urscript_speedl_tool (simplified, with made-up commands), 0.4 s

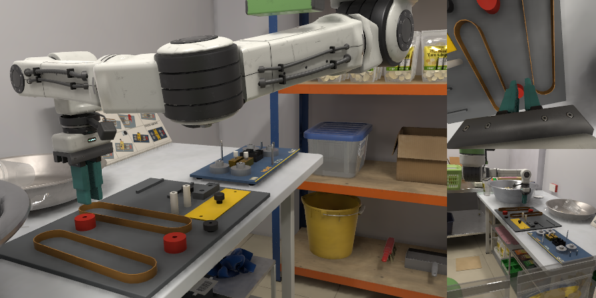R -260 253 748, 0 100 1, -54 1 -84, 16. Base. Camera 348, -1 23 97, 100 4 0

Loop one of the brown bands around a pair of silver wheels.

speedl(in_tool([-0.001, 0.054, 0.019, -0.02, 0.01, 0.02]), a=5)
rq_move(211)
set_base([0.000, 0.000, 0.000])
